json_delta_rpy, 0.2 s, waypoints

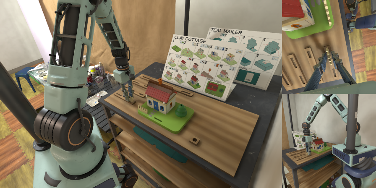R 315 334 49, 0 0 -100, -93 -37 0, 22. Base. Camera 113 -353 598, 30 74 -61, 89 -45 -11

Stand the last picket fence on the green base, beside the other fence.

{"arm": {"position": {"x": -0.1, "y": -0.1, "z": -0.9}}}
